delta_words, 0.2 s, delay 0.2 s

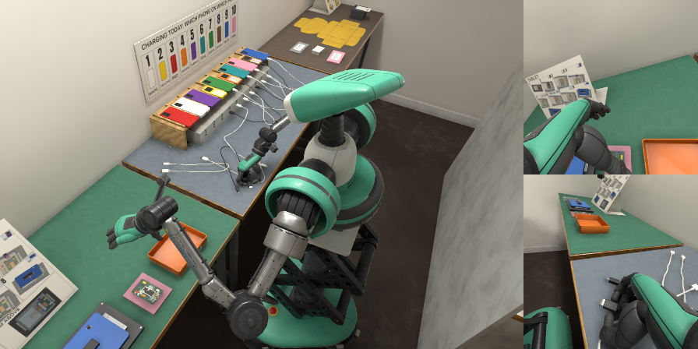R 16 1018 924, 15 91 -39, -93 0 -36, 12, tips 17 28 106, 17 66 107, 6 44 74, -10 41 66, -22 39 60. L -297 812 525, 1 98 18, 100 0 -3, 96, tips 15 12 123, 21 -106 124, 4 -106 125, -13 -107 122, -28 -104 102. Base. Camera 1014, 5 72 70, 100 -6 0

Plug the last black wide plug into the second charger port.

R near 1 cw 2 close 5t500505500i500495500m500500499r500500500l500500500 L right 0 B500500500
